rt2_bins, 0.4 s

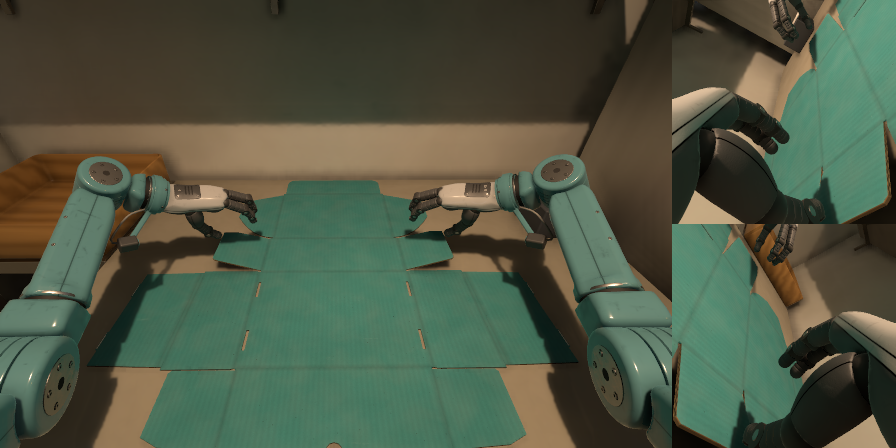R 706 -201 77, 41 25 -88, 21 91 36, 63, tips 18 13 124, 21 91 125, 4 91 125. L 700 210 76, 41 -24 -88, -23 91 -35, 63, tips 18 -13 124, 21 -91 125, 4 -91 125. Base. Head 0 36. Camera 183 0 450, 81 0 -58, 0 -100 0

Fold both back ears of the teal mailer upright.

0 128 138 98 128 128 128 63 127 121 128 128 128 128 128 128 128 128 118 98 128 128 128 62 126 135 128 128 128 128 128 128 128 128 128 128 128 128
